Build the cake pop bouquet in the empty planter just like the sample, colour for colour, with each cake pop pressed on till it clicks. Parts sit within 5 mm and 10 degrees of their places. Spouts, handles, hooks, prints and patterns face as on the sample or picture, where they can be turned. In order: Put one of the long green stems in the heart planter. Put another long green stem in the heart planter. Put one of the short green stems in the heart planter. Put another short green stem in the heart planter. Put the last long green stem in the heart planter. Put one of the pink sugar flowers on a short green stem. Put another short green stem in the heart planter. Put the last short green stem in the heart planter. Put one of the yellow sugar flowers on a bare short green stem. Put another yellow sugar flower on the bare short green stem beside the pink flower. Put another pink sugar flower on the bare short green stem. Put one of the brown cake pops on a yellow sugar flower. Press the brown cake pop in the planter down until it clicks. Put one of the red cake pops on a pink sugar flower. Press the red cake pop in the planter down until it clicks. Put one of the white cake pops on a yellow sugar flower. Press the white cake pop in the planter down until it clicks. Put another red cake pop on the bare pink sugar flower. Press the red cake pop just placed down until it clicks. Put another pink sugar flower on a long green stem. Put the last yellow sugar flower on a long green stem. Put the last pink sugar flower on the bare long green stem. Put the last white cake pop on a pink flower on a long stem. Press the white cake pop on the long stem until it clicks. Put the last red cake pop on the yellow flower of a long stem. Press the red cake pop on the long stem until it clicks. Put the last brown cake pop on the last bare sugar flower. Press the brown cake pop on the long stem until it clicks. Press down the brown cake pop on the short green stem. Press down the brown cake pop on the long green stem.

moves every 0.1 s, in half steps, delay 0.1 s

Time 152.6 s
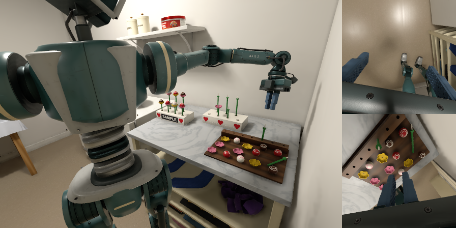C522 R609572416477594473536483408014e550509454 L328559446500600500592500538110e313518374

R500600442497504500500
R498600446499504501500
R500596448499504501500
R500582453
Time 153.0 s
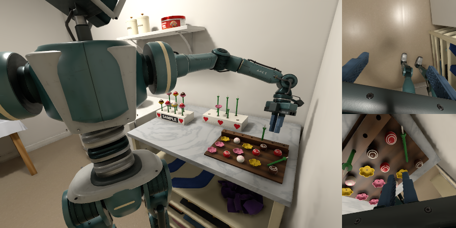C522 R609594403475593473534482408014e558514444 L327559446500600500592500538110e313518374

R498566463499502499500
R499546476
R500528486
R500512494
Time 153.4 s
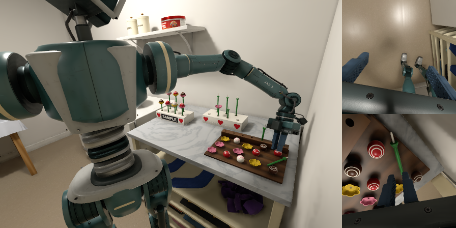C522 R609609395475593472532481407014e565516433 L327559446500600500592500538110e313518374

hold
hold
R503510497499500501500
R504522493
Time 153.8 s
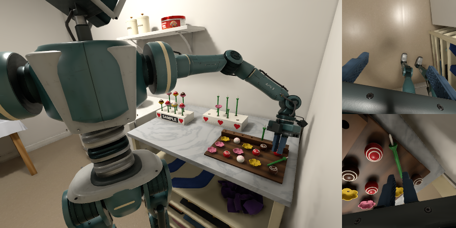C522 R609610394475593472532481407014e565516432 L327559446500600500592500538110e313518374

R506534492
R506540492
R504536493e511518462
R503526497e503518477
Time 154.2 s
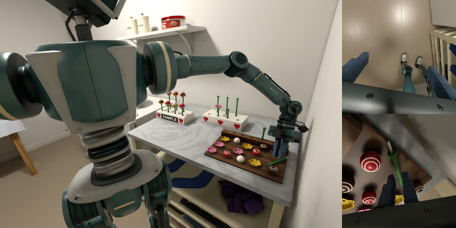C522 R610617392474592471532480407014e568518423 L328559446500600500592500538110e313518374

R501512499e502512493
hold
hold
R500500500500500500486
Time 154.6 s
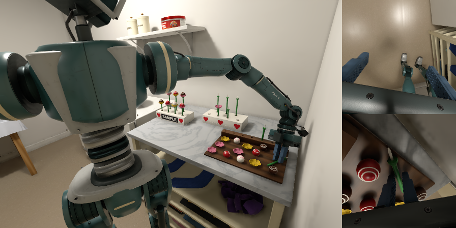C522 R610621392474592472532481407014e569521421 L328559446500600500592500538110e313518374

hold
hold
hold
hold
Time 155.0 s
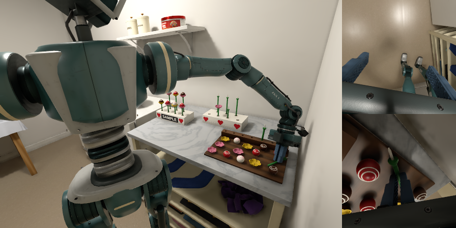C522 R610621392474592472532481407007e569521421 L328559446500600500592500538110e313518374

hold
R498488504
R497474506
R494452514501500499500
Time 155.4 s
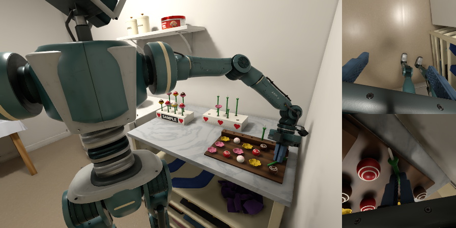C522 R610620392474592472532481407006e569520422 L328559446500600500592500538110e313518374

R487436524503498497500
R466442546506494489500e451456605 Le499500499
R448454567510488479500
R437464582513486473500
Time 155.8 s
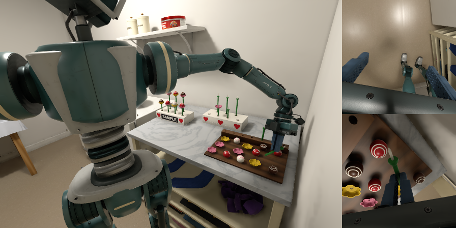C522 R606608398479594474533482407007e562513438 L328559446500600500592500538110e313518374

R430470586518484472500
R426474590519482471500
R426474590520482472500
R429478593522482474500
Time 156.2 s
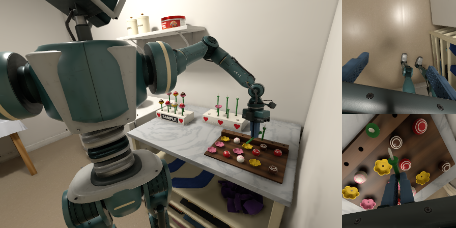C522 R592601417503599485541485410007e544497458 L328559446500600500592500538110e313518374

R433480595520482475500
R437482599520482475500
R441484606523482475500
R446490612525480477500
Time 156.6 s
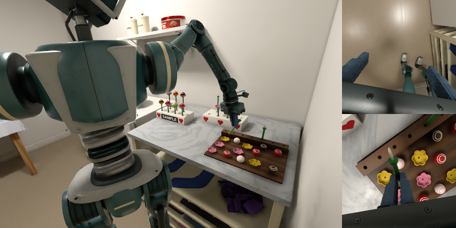C522 R577596438524597502550490414007e529481462 L328559446500600500592500538110e313518374

R451494616525480477500
R455494621526480478500
R456496619526480478500
R458496621526480481500e395542517
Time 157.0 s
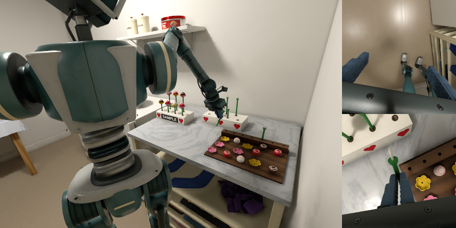C522 R566594463539589524561494421007e503486473 L327559446500600500592500538110e313518374

R456496619526480481500e405540508
R459496608524482482500e419540502
R467496590520484486500
R476496565516488490500
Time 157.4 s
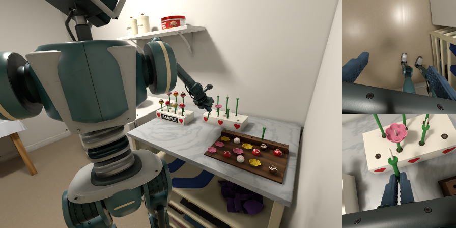C522 R556593489546576546572498430007e482496475 L327559446500600500592500538110e313518374

R483498541510494493500
R492498521506496497500
hold
hold
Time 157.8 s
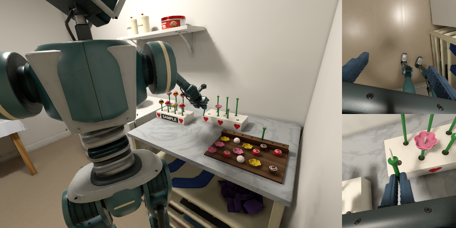C522 R552593499547570555576500435007e474501474 L327559446500600500592500538110e313518374

R500500500
R500500500
R504500504503500497500
R511500512507500493500
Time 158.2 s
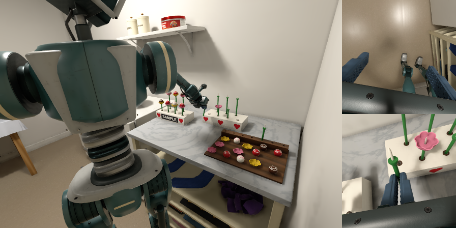C522 R552593499547569555576500435007e474501474 L327559446500600500592500538110e313518374

R521502525516500488500
R529504533523500481500e482570501
R533504538526500478500e486580497 Le500504500
R535502536527500477500e483592491
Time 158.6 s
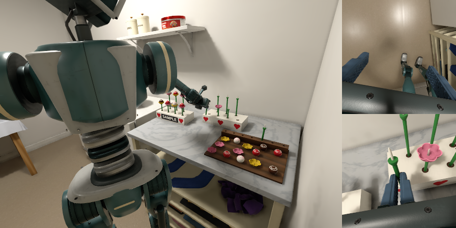C522 R557593505554556563576500435007e472511475 L327559446500600500592500538110e313518374

R528502529523500481500e482584487
R517502520516500488500e483564485 Le500496500
R508500512507500493500
R503502503503500497500
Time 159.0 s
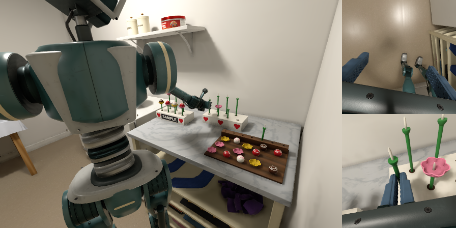C522 R563594511559539570576500435007e469528472 L328559446500600500592500538110e313519374

hold
R500500500
hold
R500502500
R500506500
